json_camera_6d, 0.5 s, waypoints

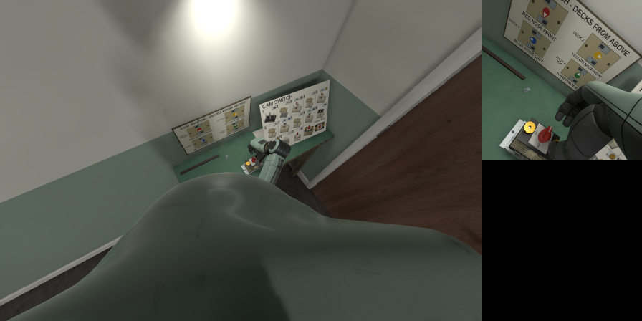R 86 -31 938, 0 45 89, -49 -78 39, 38, tips 20 27 149, 31 85 150, 8 84 150, -13 48 80. Camera 965, 0 -45 -89
{"arm": {"position": [0.086, -0.031, 0.938], "rotation": [-0.872, 0.439, -0.218, -0.490, -0.778, 0.393], "gripper": 0.038, "thumb": [0.020, 0.027, 0.149], "index": [0.031, 0.085, 0.150], "middle": [0.008, 0.084, 0.150], "ring": [-0.013, 0.048, 0.080]}}

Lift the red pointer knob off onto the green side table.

{"arm": {"position": [0.080, -0.007, 0.978], "rotation": [-0.872, 0.439, -0.218, -0.490, -0.778, 0.393], "gripper": 0.038, "thumb": [0.020, 0.027, 0.149], "index": [0.031, 0.085, 0.150], "middle": [0.008, 0.084, 0.150], "ring": [-0.013, 0.048, 0.080]}}
